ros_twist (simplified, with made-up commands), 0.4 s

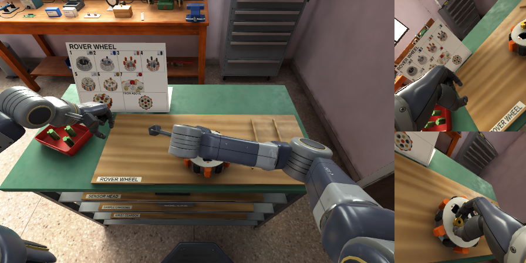R 451 4 96, 0 0 -100, 94 -35 0, 21, tips 15 28 124, 24 64 125, 6 64 125, -10 43 56, -22 42 51. L 474 298 173, 0 0 -100, -96 26 0, 17, tips 15 -25 124, 15 -69 126, 6 -43 74, -10 -40 66, -21 -39 59. Base. Head 0 52. Camera 109 3 637, 61 0 -79, 0 -100 0

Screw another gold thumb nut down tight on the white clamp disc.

right_twist: {linear: {x: -0.002, y: -0.001, z: 0.000}, angular: {x: 0.01, y: 0.01, z: 2.08}}
right_gripper: {position: 0.027}
right_thumb: {thumb_x: 0.000, thumb_y: -0.007, thumb_z: 0.001}
right_index: {index_x: 0.000, index_y: 0.005, index_z: 0.000}
right_middle: {middle_x: 0.000, middle_y: 0.006, middle_z: 0.001}
right_ring: {ring_x: 0.001, ring_y: -0.001, ring_z: 0.003}
right_little: {little_x: -0.001, little_y: 0.001, little_z: 0.003}
left_twist: {linear: {x: 0.000, y: -0.002, z: 0.001}, angular: {x: 0.00, y: 0.00, z: 0.00}}
left_gripper: {position: 0.017}
left_thumb: {thumb_x: 0.000, thumb_y: 0.000, thumb_z: 0.000}
left_index: {index_x: 0.000, index_y: 0.000, index_z: 0.000}
left_middle: {middle_x: 0.000, middle_y: 0.000, middle_z: 0.000}
left_ring: {ring_x: 0.000, ring_y: 0.000, ring_z: 0.000}
left_little: {little_x: 0.000, little_y: 0.000, little_z: 0.000}
cmd_vel: {linear: {x: 0.000, y: 0.000}, angular: {z: 0.000}}
head: {pan: 0.00, tilt: 0.00}
